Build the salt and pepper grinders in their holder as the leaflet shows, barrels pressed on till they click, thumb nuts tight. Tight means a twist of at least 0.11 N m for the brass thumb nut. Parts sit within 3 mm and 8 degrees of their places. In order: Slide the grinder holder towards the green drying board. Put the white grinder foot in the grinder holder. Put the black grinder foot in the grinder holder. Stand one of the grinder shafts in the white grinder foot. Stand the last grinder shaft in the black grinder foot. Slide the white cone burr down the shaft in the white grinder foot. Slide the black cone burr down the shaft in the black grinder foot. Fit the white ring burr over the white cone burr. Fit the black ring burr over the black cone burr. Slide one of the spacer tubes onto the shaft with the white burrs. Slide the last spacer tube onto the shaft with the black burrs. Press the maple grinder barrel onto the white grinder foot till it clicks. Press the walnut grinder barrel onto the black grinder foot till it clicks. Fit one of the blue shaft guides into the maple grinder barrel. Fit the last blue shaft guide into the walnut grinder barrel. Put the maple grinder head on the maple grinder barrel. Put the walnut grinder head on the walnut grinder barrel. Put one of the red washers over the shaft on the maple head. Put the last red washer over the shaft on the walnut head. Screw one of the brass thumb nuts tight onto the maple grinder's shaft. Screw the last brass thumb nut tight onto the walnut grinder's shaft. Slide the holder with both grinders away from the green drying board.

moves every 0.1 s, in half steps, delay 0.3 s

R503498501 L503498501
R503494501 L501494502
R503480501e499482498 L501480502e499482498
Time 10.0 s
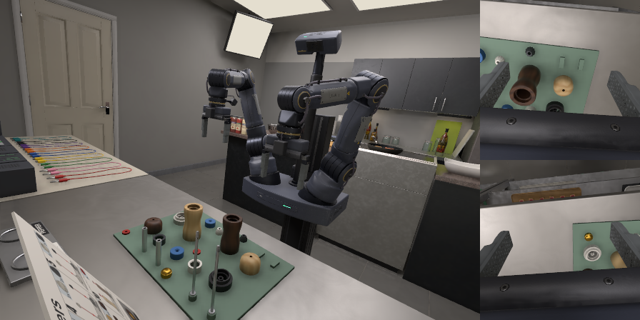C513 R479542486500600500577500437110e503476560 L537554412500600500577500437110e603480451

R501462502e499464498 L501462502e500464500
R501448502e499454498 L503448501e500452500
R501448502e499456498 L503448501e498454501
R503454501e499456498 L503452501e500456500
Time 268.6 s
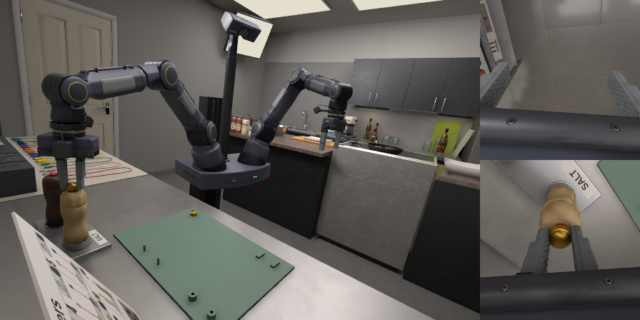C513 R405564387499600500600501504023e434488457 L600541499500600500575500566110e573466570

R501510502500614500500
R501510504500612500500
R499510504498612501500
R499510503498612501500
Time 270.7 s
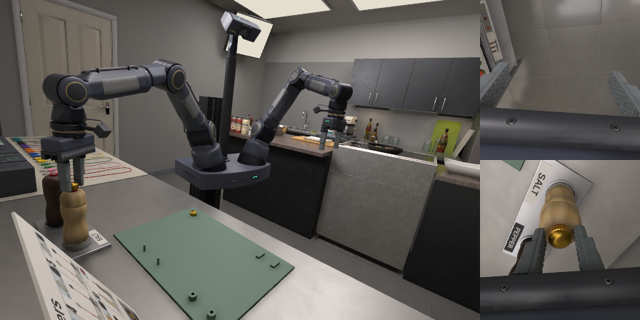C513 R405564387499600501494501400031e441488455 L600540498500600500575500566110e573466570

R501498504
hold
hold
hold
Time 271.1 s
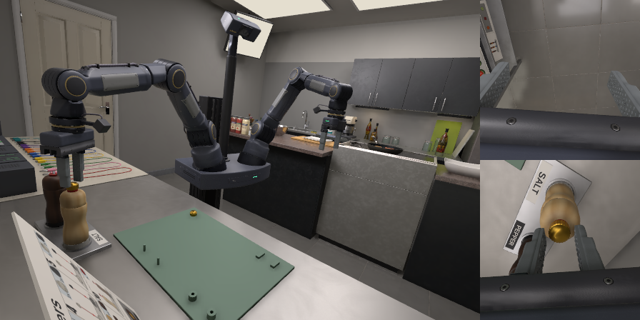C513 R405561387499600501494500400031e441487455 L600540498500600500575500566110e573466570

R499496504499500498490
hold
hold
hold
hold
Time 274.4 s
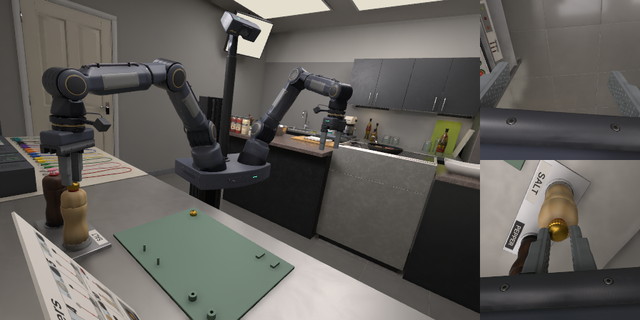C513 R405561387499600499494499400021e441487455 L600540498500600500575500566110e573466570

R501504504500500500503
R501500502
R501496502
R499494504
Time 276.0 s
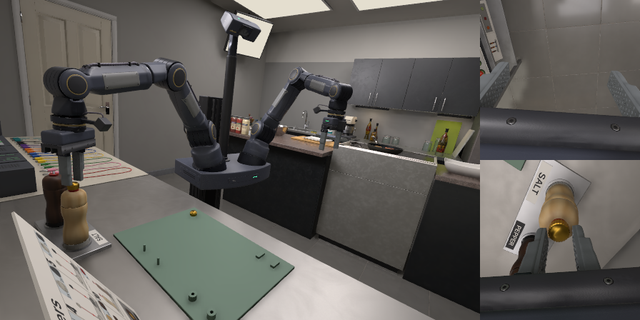C513 R405561387499600500494499400028e441487456 L600540498500600500575500566110e573466570

hold
hold
hold
R501498502500500500493
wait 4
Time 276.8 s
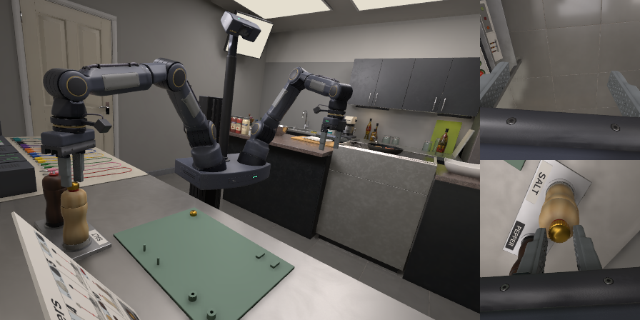C513 R405561387499600500494500400028e441487455 L600540498500600500575500566110e573466570

hold
R499502504
R499508504
R501510504
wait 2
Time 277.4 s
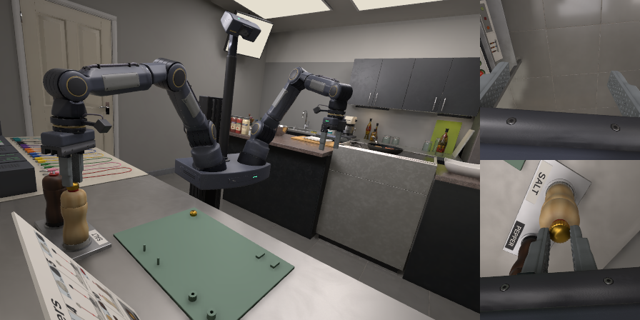C513 R405562387499600499494499400022e441487456 L600540498500600500575500566110e573466570

hold
R499516503
R501524502500500500494
R501530502
R502536499501500497500
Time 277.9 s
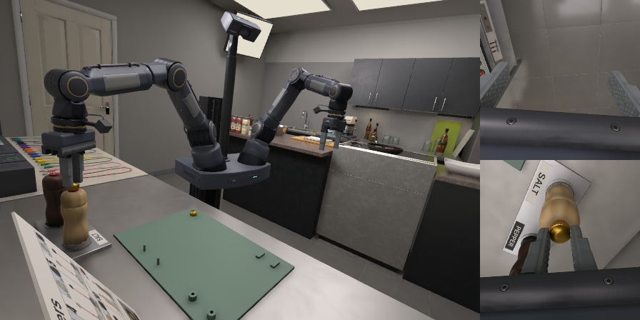C513 R405562387499600499494499400022e441487456 L601540499500600500575500566110e573466570

R500538500
hold
hold
hold
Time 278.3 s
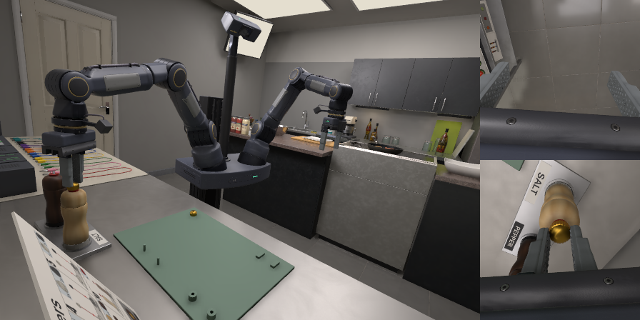C513 R405562387499600499494498400022e441487455 L601541499500600500575500566110e573466570

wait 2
R500540500
R502542499502504499500
R502542499502508499500
R501542502501512497500
R501542502501516497500
R501542502503514497500
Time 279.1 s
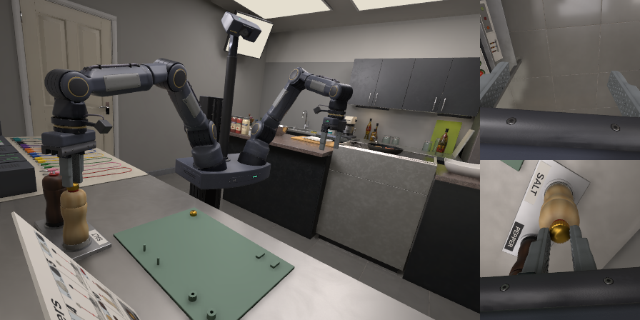C513 R405562387498600498491498400021e441487455 L601541499500600500575500566110e573466570

R500542500503510497500
R500542500503508497500
R501542502502508499500
R501542502502508499500
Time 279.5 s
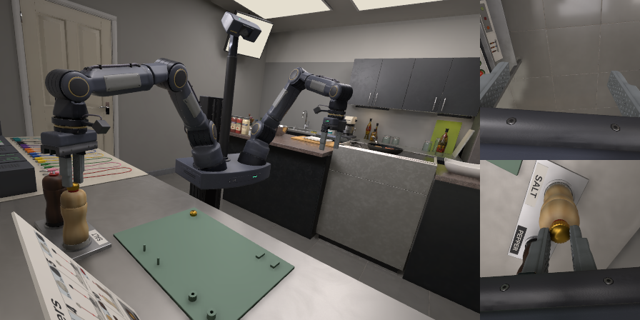C513 R405562387499600498483498402021e441487455 L601541499500600500575500566110e573466570

R501542502503508497500
R501542502503508497500
R501542502501508497500
R501542502502508499500
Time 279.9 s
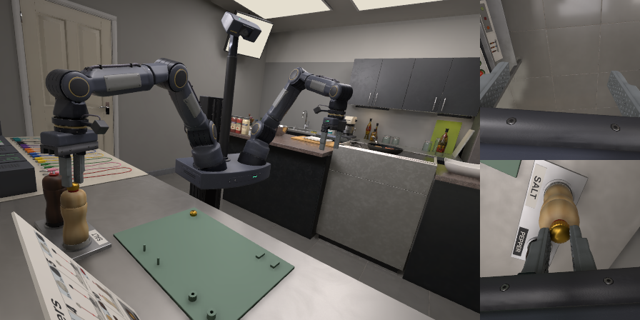C513 R405562387499600498478498402021e441487455 L601541499500600500575500566110e573466570

R501542502504506499500
R500542500503506497500
R500542500503508497500
R501542502501514497500
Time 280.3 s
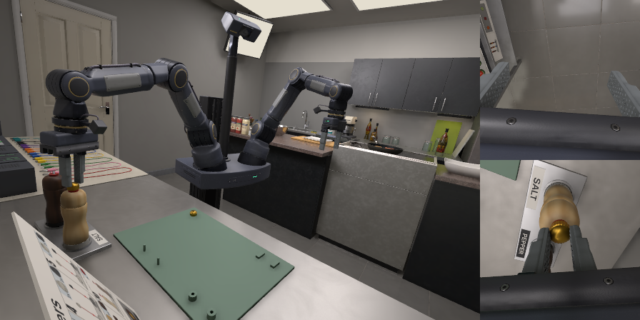C513 R405562387498600498473498404021e442487455 L601541499500600500575500566110e573466570

R501542502502518499500
R497502497500500500500
hold
hold
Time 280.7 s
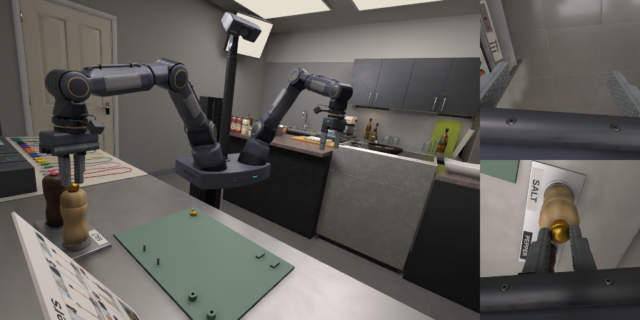C513 R405562387498600498466497406021e442487455 L601541499500600500575500566110e573466570

hold
hold
hold
R500508506
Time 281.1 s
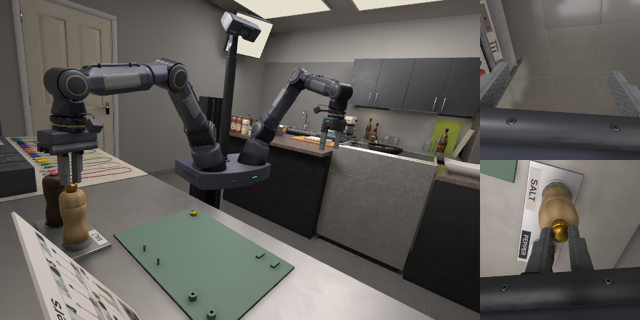C513 R405561386498600498469498405017e442487455 L600540498500600500575500566110e573466570

R503508509
R503504509
R502502506502498499505
R499500504
R499498504
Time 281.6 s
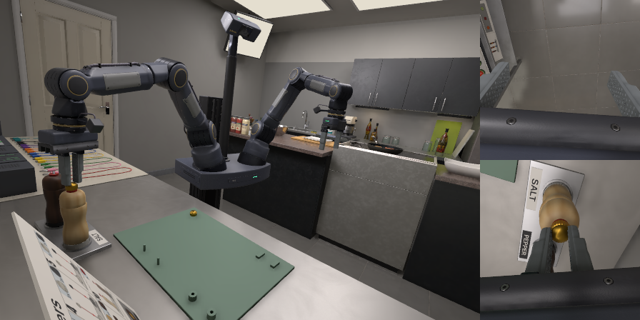C513 R405561387498600498469497405017e442486456 L600540498500600500575500566110e573466570

hold
R501498502
hold
hold
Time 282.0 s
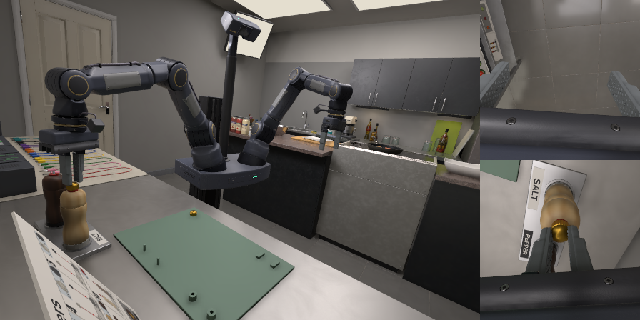C513 R405561387499600499469498405022e442486456 L600540498500600500575500566110e573466570

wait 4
R501498504
hold
R501498504
hold
hold
R501480504
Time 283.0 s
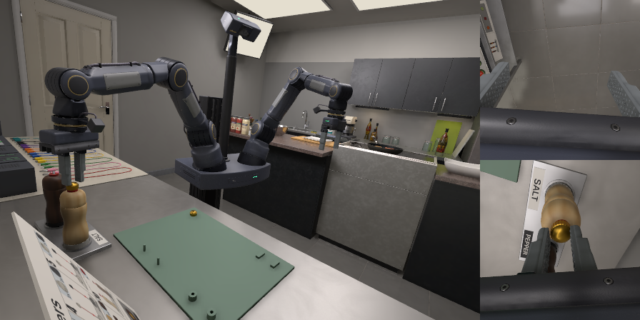C513 R405561387499600499470498405022e442486456 L600540498500600500575500566110e573466570

R502466506500500500518
R514470516500490500500
R530488530500478500500
R544504540500468500500
R549512544500464500500
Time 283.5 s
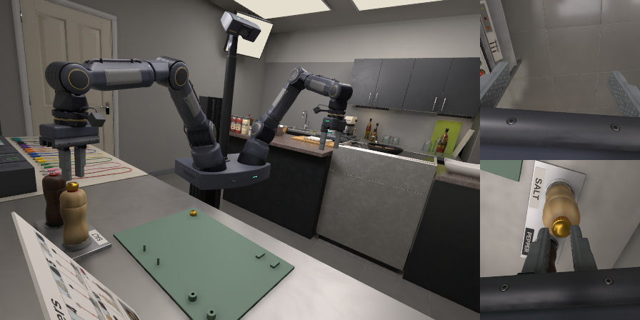C513 R406556388499600499472498404022e443484458 L600540498500600500575500566110e573466570

R551518548500462500500
R551518548500462500500
R553520549502462499500
R553518547502462499500
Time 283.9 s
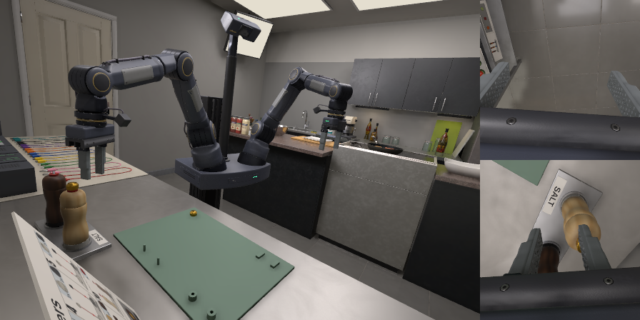C513 R416559396499600498496498400040e445476466 L600540498500600500575500566110e573466570

R551518548502462499500
R551518548500462500500
R553518547500462500500
R550518546500462500500
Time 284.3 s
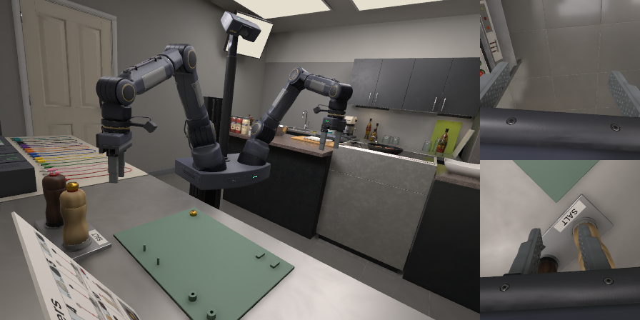C513 R426563406499600499523499403040e445470474 L600540498500600500575500566110e573466570

R551518548502462499500
R551518548502462499500
R551518548502462499500
R548518545500462500500
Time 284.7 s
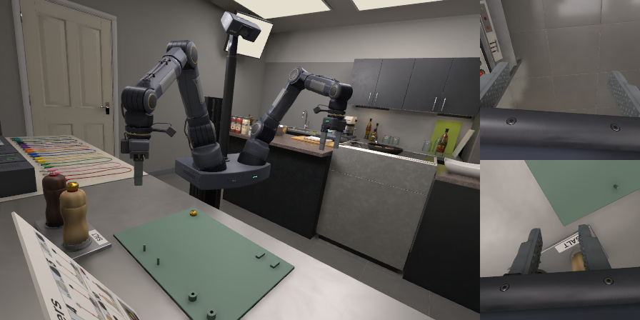C513 R437567415500600499548499413040e445466481 L600540498500600500575500566110e573466570

R544520540500462500500
R539520537500464500500
R544526542502468499500
R553534547502476499500
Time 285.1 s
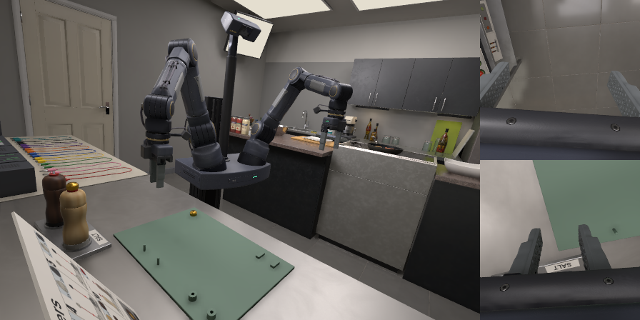C513 R447571424500600499571500429040e444465486 L600540498500600500575500566110e573466570

R559548553500486500500
R565558558
R564566560
R557564554
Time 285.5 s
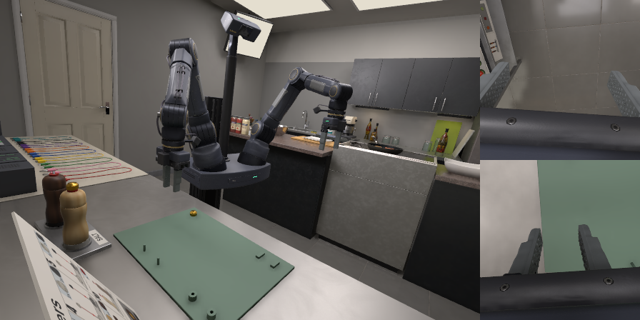C513 R459581434500600500582500443040e445464487 L600540498500600500575500566110e573466570

R544552542
R532536529
R514516516
hold
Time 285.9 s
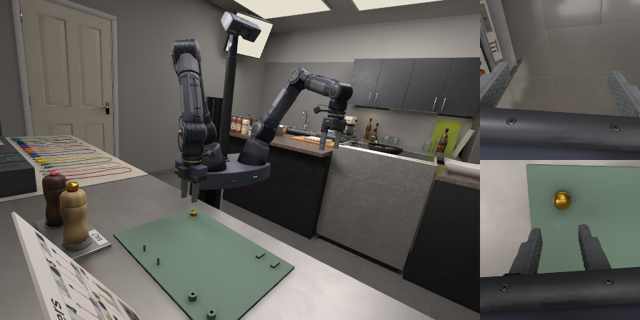C513 R469592443499600500582500443040e450466480 L601541498500600500575500566110e573466570

hold
hold
hold
hold
